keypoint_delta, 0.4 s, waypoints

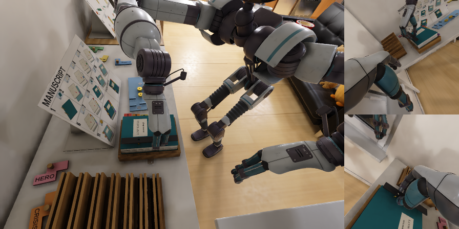R -7 497 302, -6 100 -1, 14 0 -99, 17, tips 21 40 153, 29 77 154, 5 77 155. L 299 458 174, 0 100 0, 99 0 12, 119, tips 22 14 152, 30 -130 154, 6 -130 154. Base. Camera 614, 6 77 64, 100 -8 0

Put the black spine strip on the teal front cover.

R499503502501499486497499515t501516495i500491497m500494498 L499500500501500501501500500 B500500500
